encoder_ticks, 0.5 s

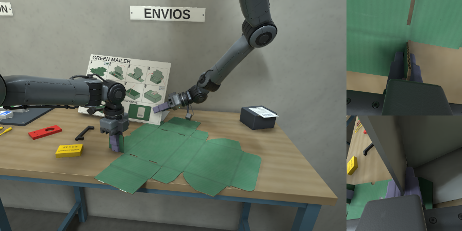R joints 25 48 -76 70 -8 39 61, 417 -190 64, 30 87 -39, 74 -47 -49, 7. L joints -8 14 -50 97 -15 -79 -74, 220 22 19, 1 -1 -100, -65 76 -2, 6. Torso joints 689. Base. Camera -491 109 435, 85 -36 -38, -38 -92 3
2333,2588,1178,2842,1953,2487,2747,7,1956,2209,1483,3148,1877,1147,1210,6,689,0,0,2048

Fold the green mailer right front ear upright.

2342,2595,1173,2828,1952,2498,2735,0,1952,2198,1516,3139,1854,1135,1188,0,689,0,0,2048
